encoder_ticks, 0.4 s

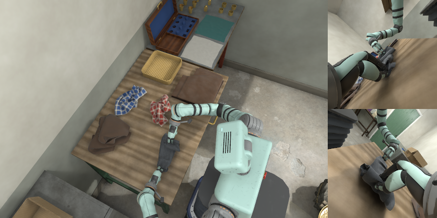R joints 38 38 -21 109 114 -95 -16, 442 -98 840, -1 22 -98, -2 98 22, 5, tips 12 25 105, 18 42 106, 5 43 106. L joints 29 50 -33 110 124 -49 -52, 424 83 813, 8 -57 -82, -11 81 -58, 0, tips 13 -36 103, 18 -46 106, 4 -45 105. Torso joints 186. Base. Camera 185 371 2148, 26 -43 -86, -89 -45 -5
2484,2483,1814,3288,3341,969,1865,5,12,25,105,18,42,106,5,43,106,2377,2621,1673,3299,3455,1485,1455,0,13,-36,103,18,-46,106,4,-45,105,186,0,0,2048

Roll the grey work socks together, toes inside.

2622,2498,1695,3303,3313,891,2032,0,17,62,87,15,19,93,4,29,99,2376,2620,1673,3298,3454,1485,1453,1,13,-31,104,17,-45,105,4,-45,105,186,0,0,2048
